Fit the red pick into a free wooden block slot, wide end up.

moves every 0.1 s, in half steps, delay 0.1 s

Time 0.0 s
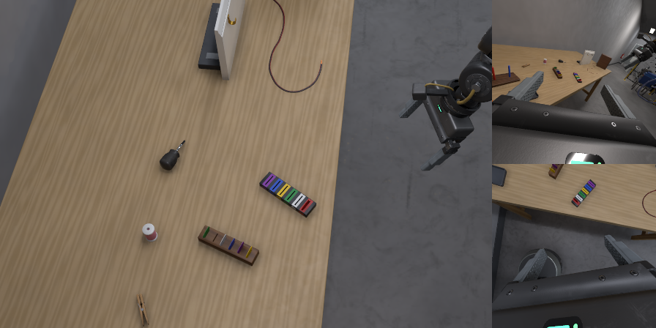C559 R564785430457590497475491597110e630675451 L541787308451507587586487549110e610826223

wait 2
R494500502499500503500
R487500506497502507500
R476500512496504512500
R468502517495508518500
R459502521493510522500
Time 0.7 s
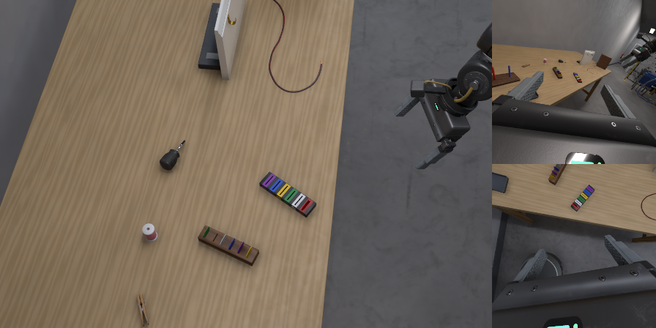C559 R560786432450587497478491597110e632679455 L541787308451507587586487549110e610826223

R452502526493510525500
R446504530493512529500e520572557
R440508537493516532500e519586562
R439512542491520533500e516600562
R437516546491524533500e514610559
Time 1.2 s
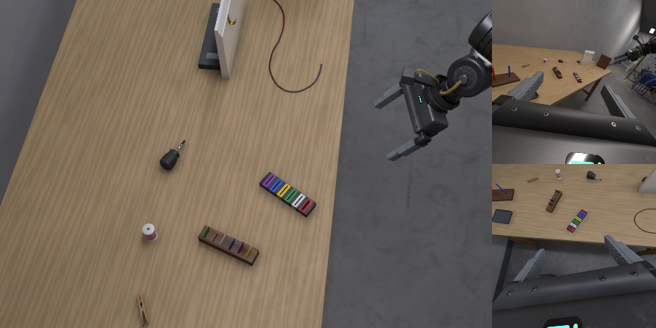C559 R547787439431573498491495599110e636696468 L541787308451507587586487549110e610826223

R438524548493526532500e509622555
R439532545492528530500e500632549
R442542543492530527500e495638542
R445552536493532525500e486646532
R448562526492534520500e476654522
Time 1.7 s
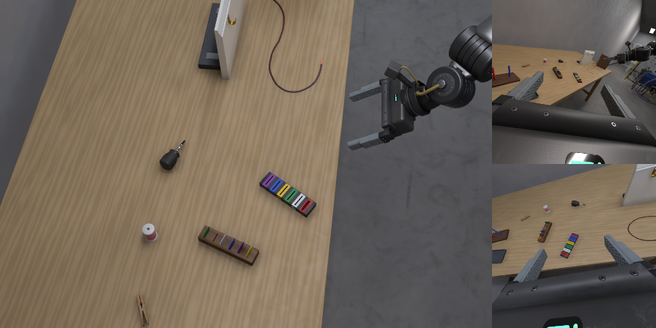C559 R532796450417555511515502599110e635727479 L541787308451507587586487549110e610826223

R450568515494534516500
R451574500494532512500
R455582488495530506500e451646483
R458582475497528502500e445640470
R462576470503528498500e435626460
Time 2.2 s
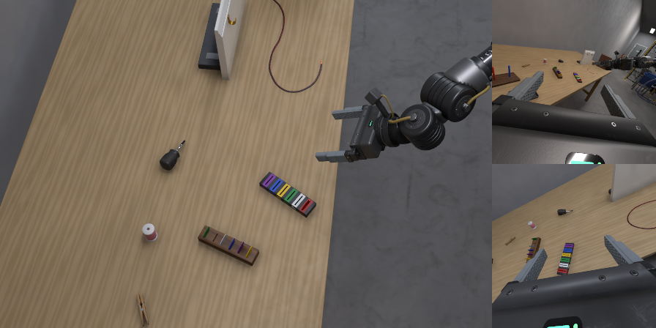C559 R521814450418549530539510591110e625762477 L541787308451507587586487549110e610826223

R469572463510528490500
R475564457514526485500
R481558448514522481500
R486550441512518479500
R491542438512514479500e437568434
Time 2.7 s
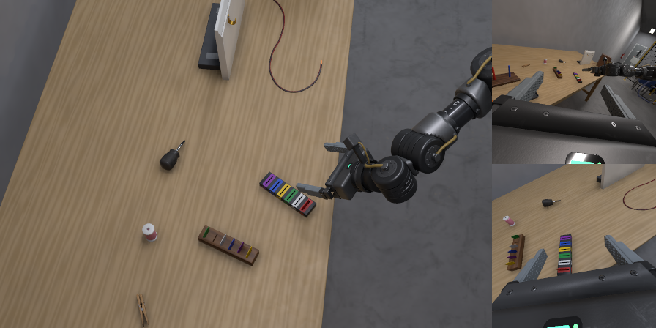C559 R515829439433555550557495582110e609788463 L541787308451507587586487549110e610826223

R493532437512512479500e438550438
R494524439511510480500e444540444
R499520442507506483500e454536447
R499514452507504485500e463526457
R500510461505504489500e470518464
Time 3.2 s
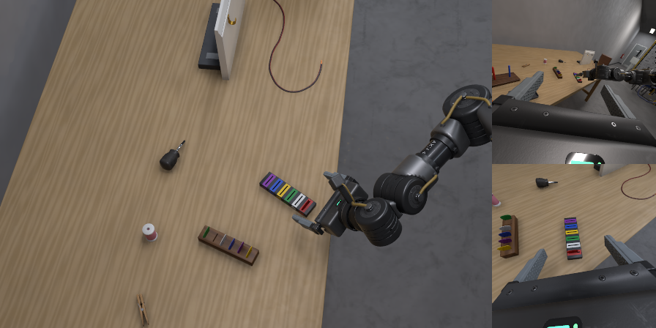C559 R514835425445559559560479577110e597798450 L540787308451507587586487549110e610826223

R501504473503502491500e479512473
R501502484e490506485
Re497504495
hold
hold
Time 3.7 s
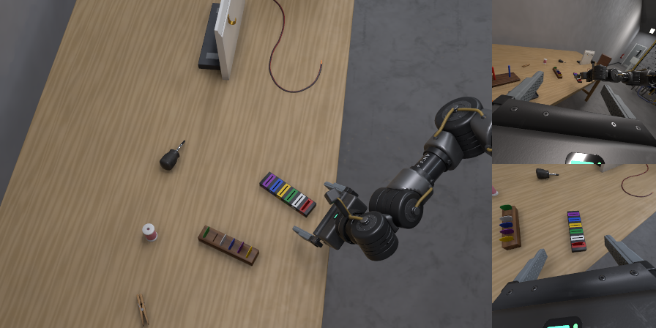C559 R514836421448561560560476576110e594799446 L541787308451507587586487549110e610826223

hold
R496516515500502500460
R490534531501502502460
R484548540499504503460
R481548535498502501460
R483538524498502501464
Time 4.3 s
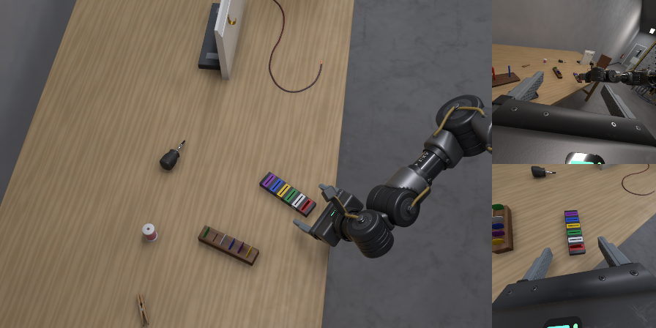C559 R512843427449560561562476575073e595799447 L541787308451507587586487549110e610826223

R489526515500500500500
R493514507
R498508504
R498504501
hold
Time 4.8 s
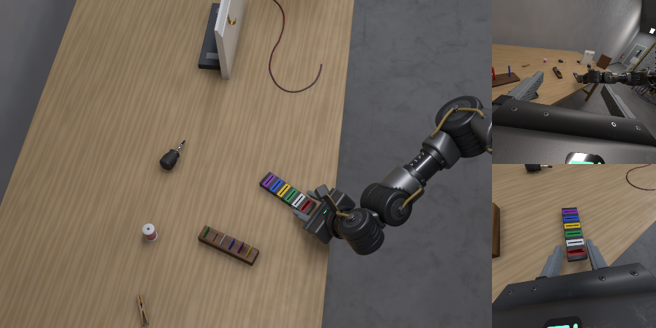C559 R510848430449560561562476575044e595799447 L541787308451507587586487549110e610826223

hold
hold
R500500500500500500495
hold
R500500500500500500495
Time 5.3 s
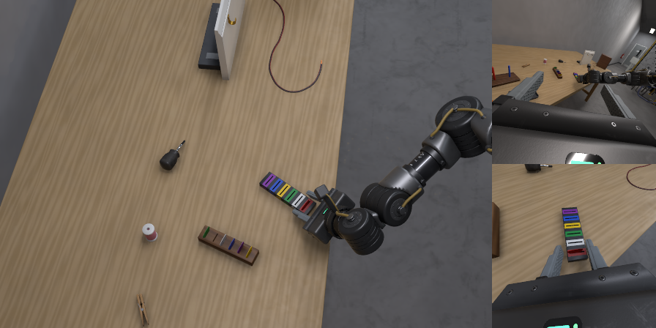C559 R510848430449560561562476575039e595799447 L541787308451507587586487549110e610826223

R502500499500500500495
hold
R500498500500500500495
hold
R500500500500500500495
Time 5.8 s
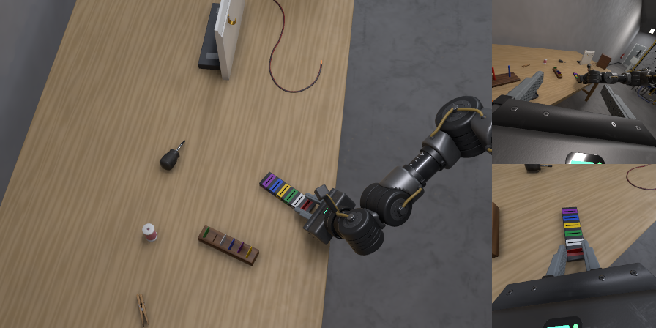C559 R510848430449560561562476575030e595799447 L541787308451507587586487549110e610826223

hold
R500500500500500500495
R500498500
R500490500
R500480500
R497456499
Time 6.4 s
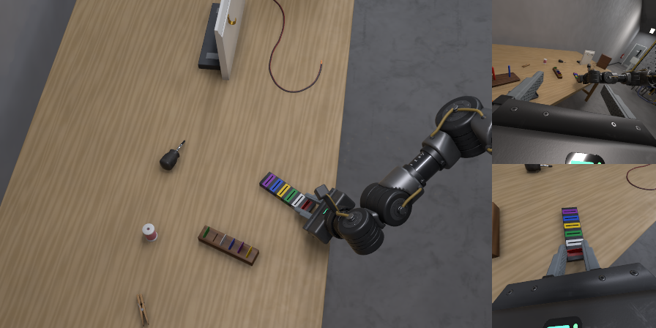C559 R510847430449560561562477575029e595799447 L541787308451507587586487549110e610826223

R491438497500498500500
R461426486495496503500
R430430476492492506500
R401448466488488508500
R385466461486486512500
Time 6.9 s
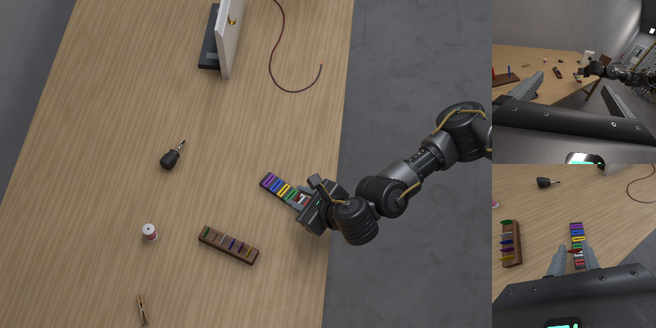C559 R501832427446561557560481578029e591802441 L541787308451507587586487549110e610826223

R378482458485484513500
R378492458485484513500
R380500457485484510500e440492432
R383510457487486509500e438486428
R395524461490488507500
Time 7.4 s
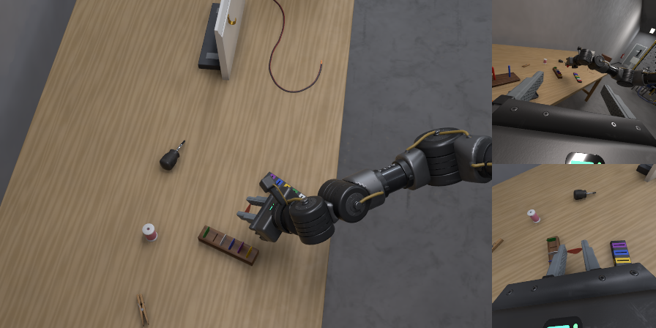C559 R472829416435563542551495586029e576801425 L541787308451507587586487549110e610826223

R419536471495494506500
R454536483
R481530494499498503500
R497520499
R500514500
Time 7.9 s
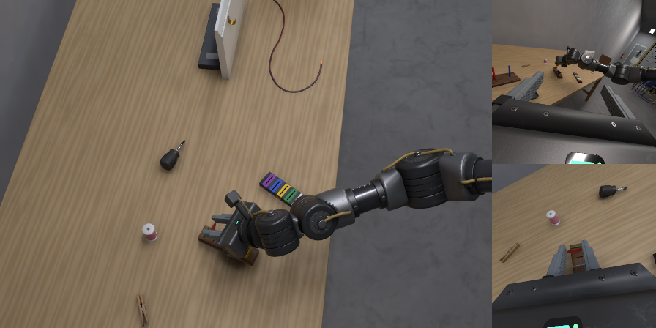C559 R458837411431562537547500588029e569798416 L541787308451507587586487549110e610826223

hold
hold
hold
hold
hold
R501508502500502500500
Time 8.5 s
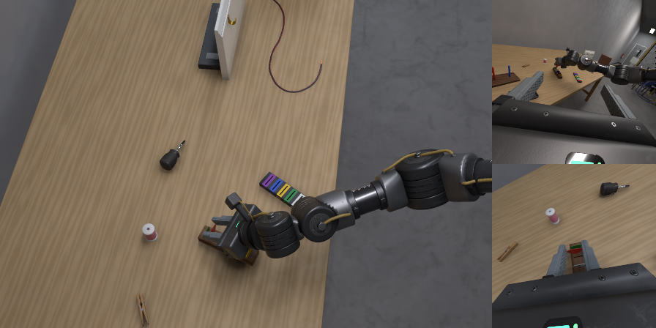C559 R458838411431562537547500588029e569798416 L541787308451507587586487549110e610826223

R501516502
R501524502
R501524502
R501520502
R500514500
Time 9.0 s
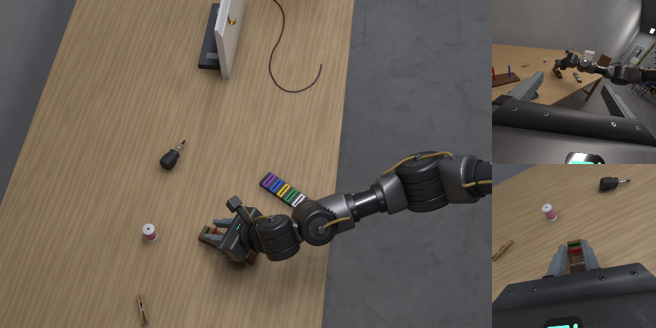C559 R458843412431562538548500588029e569799415 L541787308451507587586487549110e610826223

R500510500
R502508499
R502506499
hold
hold
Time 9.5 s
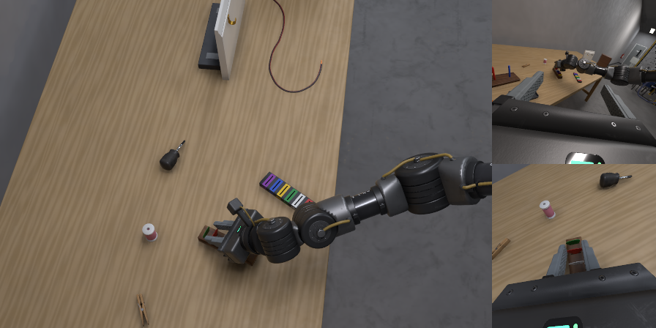C559 R458845412431562538548500588029e569799414 L541787308451507587586487549110e610826223

hold
R500502500
R500508500
R500510500
R500508500
R500504500
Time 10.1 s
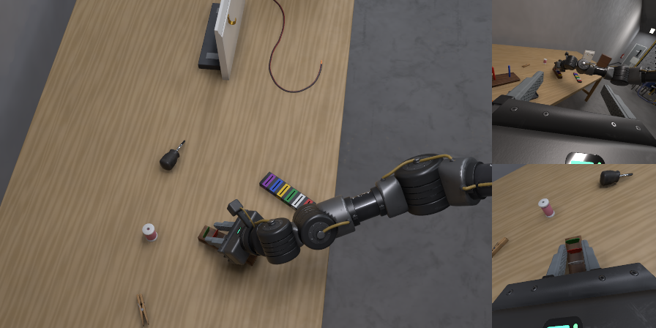C559 R458846412431562538548500588029e569799414 L541787308451507587586487549110e610826223

hold
hold
hold
R500500500500502500513
hold
hold
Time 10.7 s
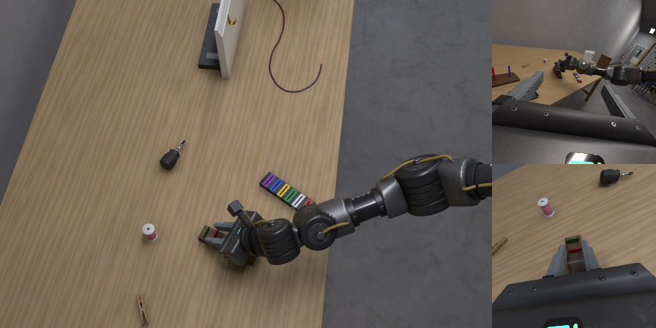C559 R458847411431562538549500587036e569799413 L541787308451507587586487549110e610826223

hold
hold
hold
R503492498
R512478492
R519460489500500500505
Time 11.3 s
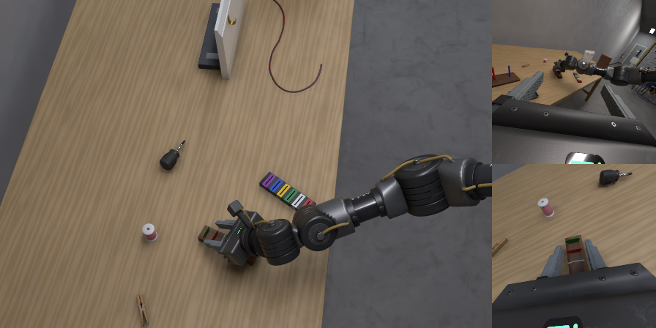C559 R459845411431562538549500587042e570799414 L540787308451507587586487549110e610826223

R525444487
R528430488500500500540
R527422486499498498537
R524420488500500500540
R518428490500500500534
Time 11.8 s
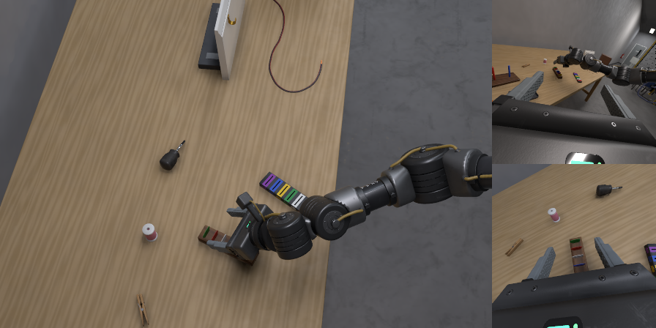C559 R465829408431562538548500588090e573799421 L541787308451507587586487549110e610826223

R510446493
R503472498
hold
hold
hold
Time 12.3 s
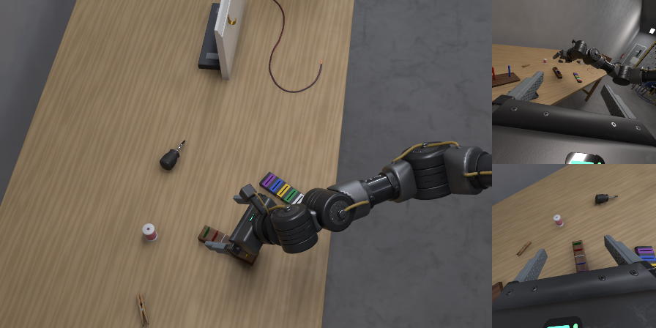C559 R466822407431562538548500588109e572799421 L541787308451507587586487549110e610826223

hold
hold
hold
hold
hold
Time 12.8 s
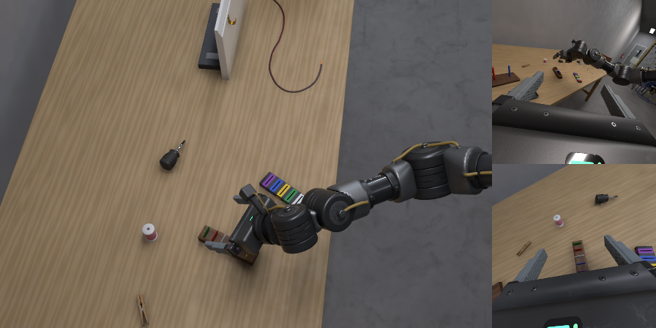C559 R466822407431562538548500588109e572799421 L541787308451507587586487549110e610826223

hold
hold
hold
hold
hold
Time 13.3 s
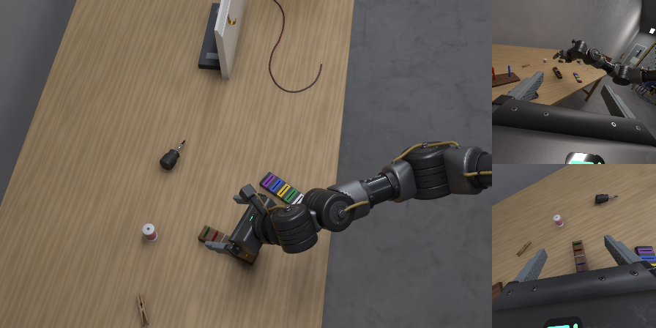C559 R466822407431562538548500588109e572799421 L541787308451507587586487549110e610826223

done
